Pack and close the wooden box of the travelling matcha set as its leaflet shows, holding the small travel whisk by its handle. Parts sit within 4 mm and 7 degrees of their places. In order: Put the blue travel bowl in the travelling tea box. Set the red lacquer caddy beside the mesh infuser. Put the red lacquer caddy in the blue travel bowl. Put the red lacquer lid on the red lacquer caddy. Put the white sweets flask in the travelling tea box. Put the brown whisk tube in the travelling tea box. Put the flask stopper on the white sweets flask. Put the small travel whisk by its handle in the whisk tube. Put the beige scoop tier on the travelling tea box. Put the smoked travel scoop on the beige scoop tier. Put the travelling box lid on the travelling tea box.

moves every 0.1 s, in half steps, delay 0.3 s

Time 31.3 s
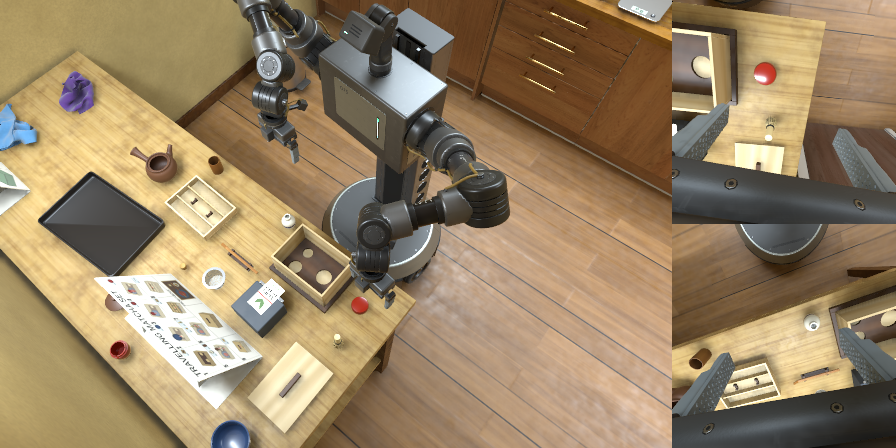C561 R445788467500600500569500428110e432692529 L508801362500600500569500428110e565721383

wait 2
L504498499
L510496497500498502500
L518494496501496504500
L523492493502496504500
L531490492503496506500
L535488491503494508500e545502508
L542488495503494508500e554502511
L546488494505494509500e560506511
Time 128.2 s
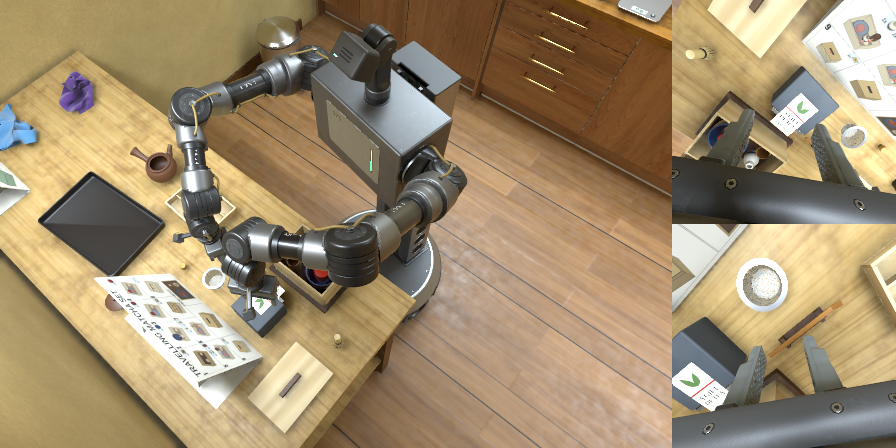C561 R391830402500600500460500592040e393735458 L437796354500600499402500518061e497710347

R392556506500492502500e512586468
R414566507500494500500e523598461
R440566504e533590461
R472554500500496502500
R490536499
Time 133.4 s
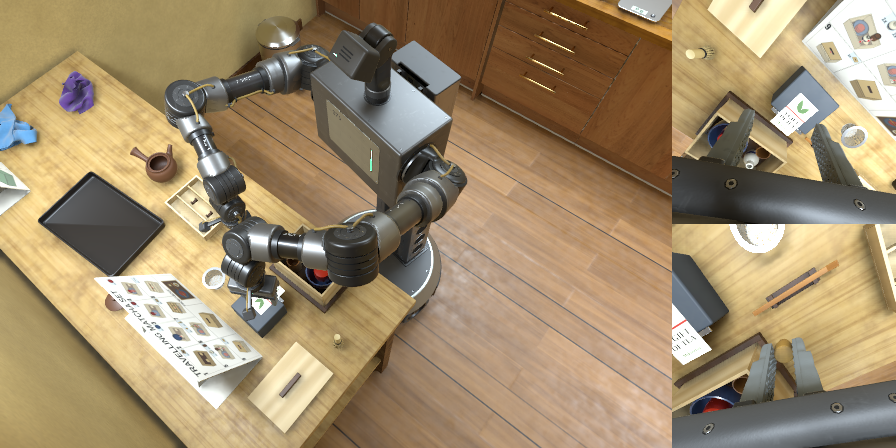C561 R420824411499600499446500584019e393731460 L437796354500600499402500518061e497710347

R623504513500498500500
R615518520500496500500
R592536523
R565550520
R534566514
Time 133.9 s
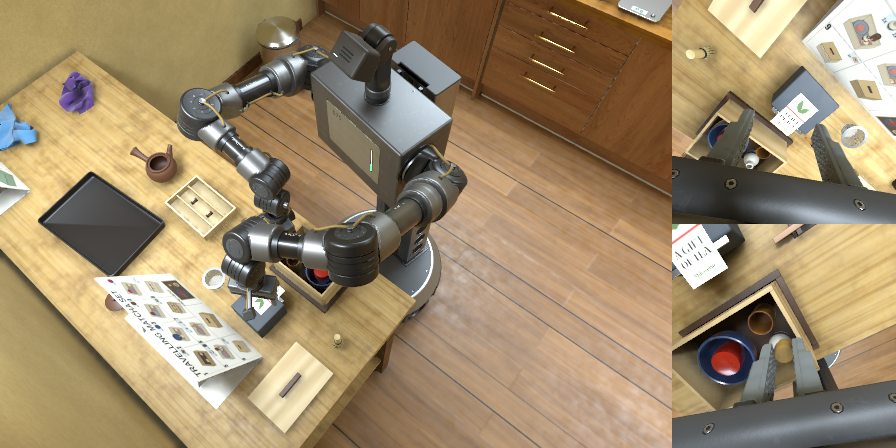C561 R449823413499600499444500583019e406728446 L437796354500600499402500518061e497710347

R513572506
R500560502
R500540500
R500518500
hold
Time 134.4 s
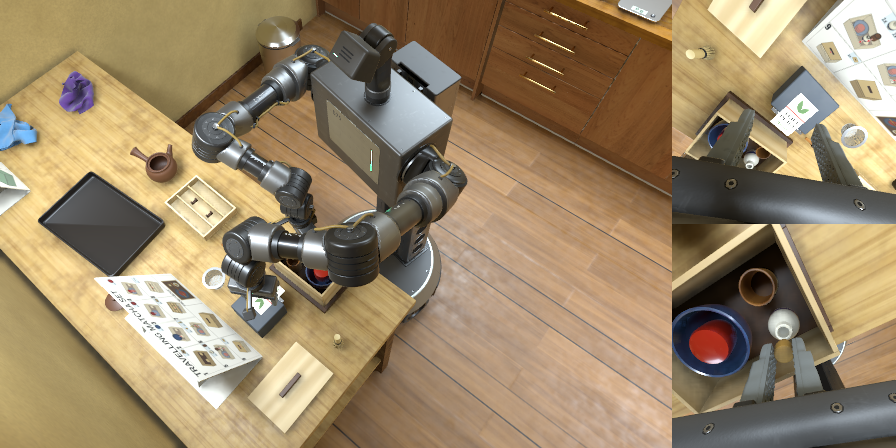C561 R458837415500600500444500583019e410740439 L437796354500600499402500518061e497710347

hold
hold
hold
hold
R500500500
R500502500
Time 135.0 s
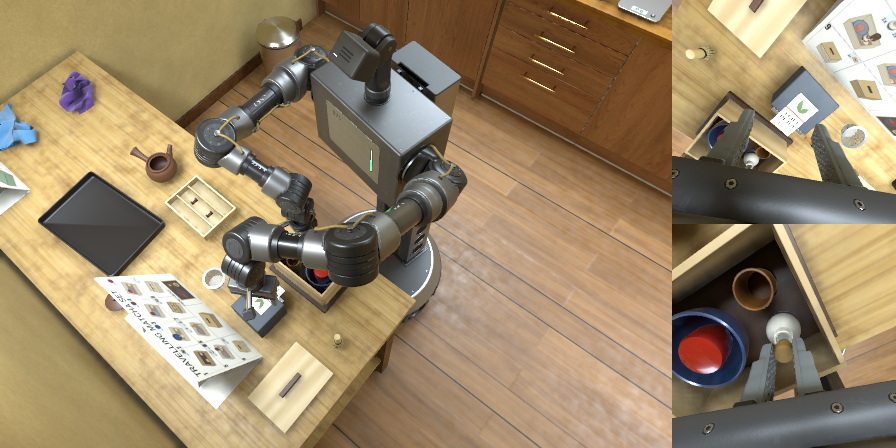C561 R458840415500600500443500583019e410742439 L437796354500600499402500518061e497710347

R500506500
R500510500
R500512500
R500512500
R502510500
R502510500
R500510500
